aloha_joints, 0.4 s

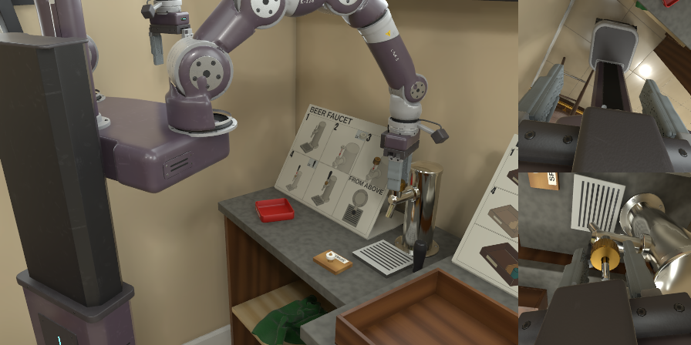R joints 37 45 28 72 0 35 -124, 426 -463 211, 0 0 -100, 100 -4 0, 44. L joints -15 -2 4 127 0 50 15, 321 121 461, 0 0 -100, 0 -100 0, 94. Torso joints 891. Base. Camera -603 -763 674, 76 51 -39, 55 -83 -2
[-0.254, -0.034, 0.075, 2.217, -0.002, 0.880, 0.255, 1.00, 0.643, 0.782, 0.496, 1.261, 0.000, 0.605, -2.169, 0.47, 0.891, 0.000, 0.000, 0.000]

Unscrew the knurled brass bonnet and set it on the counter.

[-0.254, -0.034, 0.075, 2.217, -0.002, 0.880, 0.255, 1.00, 0.641, 0.789, 0.494, 1.252, -0.008, 0.612, -1.258, 0.47, 0.891, 0.000, 0.000, 0.000]
